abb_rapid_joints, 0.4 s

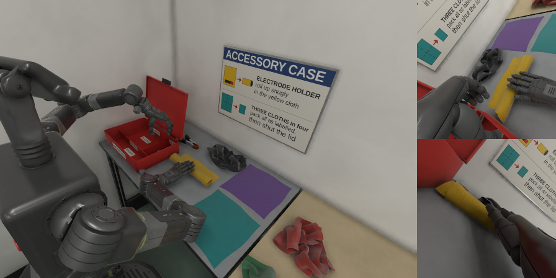R joints 54 6 -95 89 -20 -87 98, 502 69 780, 54 -2 -84, 84 -2 55, 30, tips 56 104 74, 26 144 97, 4 153 102, -18 145 97, -40 123 85. L joints 87 55 -69 111 79 -71 22, 486 184 1023, -1 0 -100, -83 56 1, 60, tips 15 -9 124, 21 -84 125, 4 -84 125, -13 -85 122, -28 -86 109. Torso joints 274. Base. Camera -5 -537 1559, 64 54 -55, 67 -74 5
T_ROB_R: MoveAbsJ [54.0,6.0,-95.0,88.8,-19.6,-86.7,97.5], vmax, fine, tool0;
T_ROB_R: g_MoveTo 29.5;
T_ROB_R: Set_thumb [55.5,104.0,74.3];
T_ROB_R: Set_index [26.3,143.9,96.7];
T_ROB_R: Set_middle [3.9,153.3,101.9];
T_ROB_R: Set_ring [-18.0,144.7,97.1];
T_ROB_R: Set_little [-39.9,122.9,85.1];
T_ROB_L: MoveAbsJ [86.7,55.3,-69.1,111.4,79.0,-71.5,21.6], vmax, fine, tool0;
T_ROB_L: g_MoveTo 59.6;
T_ROB_L: Set_thumb [14.7,-9.4,124.4];
T_ROB_L: Set_index [21.1,-83.8,125.3];
T_ROB_L: Set_middle [3.8,-84.2,125.2];
T_ROB_L: Set_ring [-12.8,-84.7,121.5];
T_ROB_L: Set_little [-27.9,-86.4,108.9];
Set_torso [273.7];
Set_base [0.0,0.0,0.0];

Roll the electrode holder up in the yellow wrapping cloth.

T_ROB_R: MoveAbsJ [54.1,5.7,-94.5,86.7,-19.5,-84.8,97.7], vmax, fine, tool0;
T_ROB_R: g_MoveTo 29.0;
T_ROB_R: Set_thumb [55.5,104.4,74.4];
T_ROB_R: Set_middle [4.0,152.7,102.7];
T_ROB_R: Set_ring [-18.1,144.8,97.1];
T_ROB_R: Set_little [-39.9,122.6,85.3];
T_ROB_L: Set_thumb [14.7,-9.8,124.4];
T_ROB_L: Set_index [21.1,-83.4,125.3];
T_ROB_L: Set_middle [3.8,-84.4,125.2];
T_ROB_L: Set_ring [-12.8,-84.8,121.5];
T_ROB_L: Set_little [-27.8,-86.0,108.9];
Set_base [0.2,0.0,0.0];
